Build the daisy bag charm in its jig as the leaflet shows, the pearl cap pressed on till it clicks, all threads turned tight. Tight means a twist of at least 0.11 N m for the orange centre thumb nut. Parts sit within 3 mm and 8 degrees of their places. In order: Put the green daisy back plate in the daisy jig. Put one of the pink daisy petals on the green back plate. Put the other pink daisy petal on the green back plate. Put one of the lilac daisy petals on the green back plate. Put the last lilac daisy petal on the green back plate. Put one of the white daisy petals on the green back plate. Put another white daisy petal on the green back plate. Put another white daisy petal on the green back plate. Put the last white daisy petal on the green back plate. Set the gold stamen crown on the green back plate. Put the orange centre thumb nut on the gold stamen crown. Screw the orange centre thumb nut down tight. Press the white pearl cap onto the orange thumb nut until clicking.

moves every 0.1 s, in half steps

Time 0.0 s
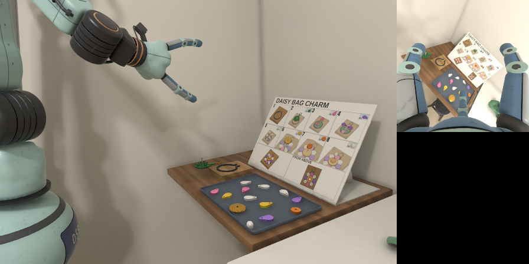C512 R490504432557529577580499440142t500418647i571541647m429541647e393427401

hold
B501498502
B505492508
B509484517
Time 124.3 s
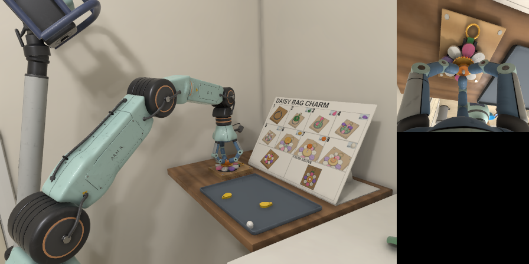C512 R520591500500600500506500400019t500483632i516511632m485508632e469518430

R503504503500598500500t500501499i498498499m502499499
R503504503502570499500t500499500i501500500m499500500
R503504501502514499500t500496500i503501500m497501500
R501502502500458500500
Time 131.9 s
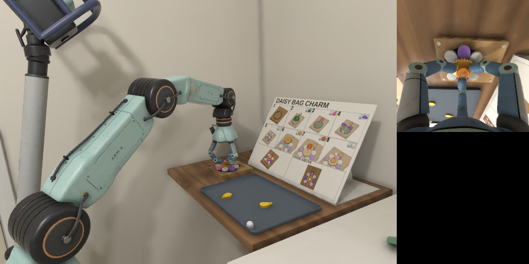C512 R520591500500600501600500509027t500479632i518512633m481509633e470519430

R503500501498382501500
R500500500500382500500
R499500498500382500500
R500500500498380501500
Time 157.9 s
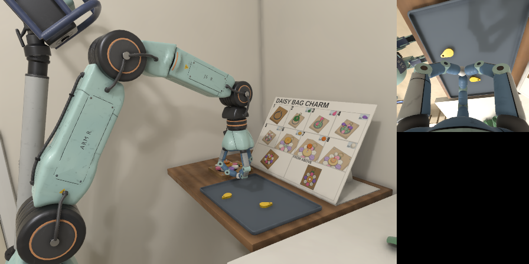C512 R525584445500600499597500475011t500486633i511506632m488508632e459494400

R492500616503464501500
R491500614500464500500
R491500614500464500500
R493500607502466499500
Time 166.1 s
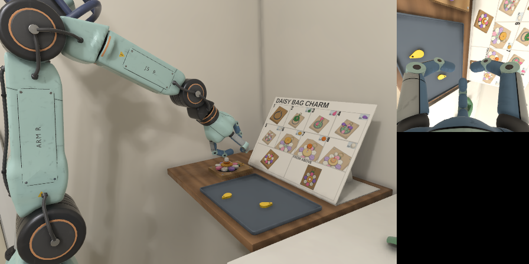C512 R526563448554574540583446488032t500476633i521512633m479512632e428482377

hold
hold
hold
hold
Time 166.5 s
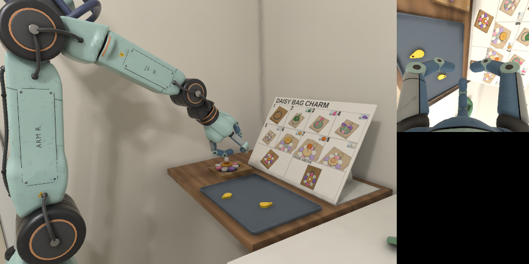C512 R526563448554574540583446488032t500476633i521512633m479512632e428482377

hold
hold
hold
hold
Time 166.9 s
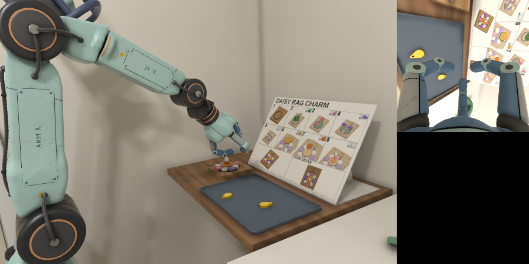C512 R526563448554574540583446488032t500476633i521512633m479512632e428482377

done
